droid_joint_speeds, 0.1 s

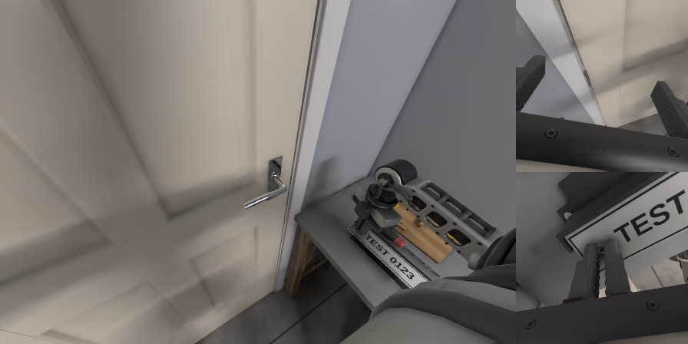R joints -26 46 25 115 -128 99 107, 263 -444 873, -1 0 -100, -97 25 1, 8. L joints 97 134 -44 121 -51 79 -29, 222 446 1326, 83 -15 -54, -34 -90 -28, 110. Torso joints 484. Base. Head -26 41. Camera 115 -36 1365, 68 -33 -66, -44 -90 0

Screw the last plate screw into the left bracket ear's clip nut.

[0.08, -0.09, 0.00, 0.00, -0.12, 0.10, 1.84, 1.00, 0.01, 0.01, -0.01, 0.00, 0.00, 0.00, -0.01, 0.00, 0.002, 0.000, 0.000, 0.00, 0.00, 0.00]
